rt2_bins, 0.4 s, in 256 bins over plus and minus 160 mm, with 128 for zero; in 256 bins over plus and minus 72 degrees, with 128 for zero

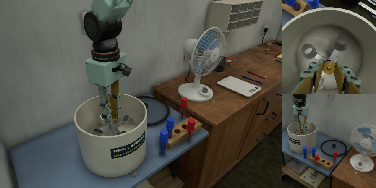R 800 139 195, 0 0 -100, -38 93 0, 30. Camera 262 418 658, 67 -53 -52, -62 -79 0

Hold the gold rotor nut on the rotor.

0 128 128 128 128 128 128 189
